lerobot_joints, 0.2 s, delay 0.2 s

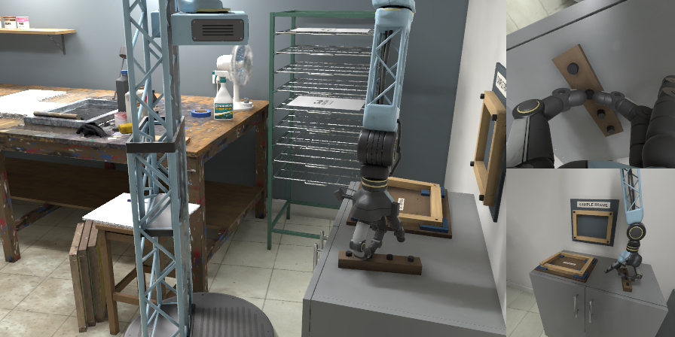R joints 31 80 -17 98 -97 -17 17, 465 -408 35, 1 0 -100, 68 73 0, 8, tips 0 -18 158, 30 117 163, 0 13 160, -30 118 162. Torso joints 863. Camera 125 -1502 641, 4 94 -33, 100 -5 0
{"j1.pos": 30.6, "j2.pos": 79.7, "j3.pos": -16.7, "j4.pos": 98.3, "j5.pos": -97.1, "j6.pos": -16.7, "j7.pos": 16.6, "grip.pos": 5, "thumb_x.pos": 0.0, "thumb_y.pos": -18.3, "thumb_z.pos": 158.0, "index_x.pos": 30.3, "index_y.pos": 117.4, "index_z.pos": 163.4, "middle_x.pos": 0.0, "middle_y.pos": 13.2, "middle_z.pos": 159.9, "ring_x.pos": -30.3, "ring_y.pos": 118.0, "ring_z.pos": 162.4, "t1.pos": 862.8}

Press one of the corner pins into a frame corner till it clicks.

{"j1.pos": 29.9, "j2.pos": 75.7, "j3.pos": -17.2, "j4.pos": 102.0, "j5.pos": -97.4, "j6.pos": -17.1, "j7.pos": 16.6, "grip.pos": 0, "thumb_x.pos": 0.0, "thumb_y.pos": -13.7, "thumb_z.pos": 155.4, "index_x.pos": 30.3, "index_y.pos": 106.5, "index_z.pos": 170.9, "middle_x.pos": 0.0, "middle_y.pos": 5.2, "middle_z.pos": 155.9, "ring_x.pos": -30.3, "ring_y.pos": 105.4, "ring_z.pos": 170.7, "t1.pos": 863.1}
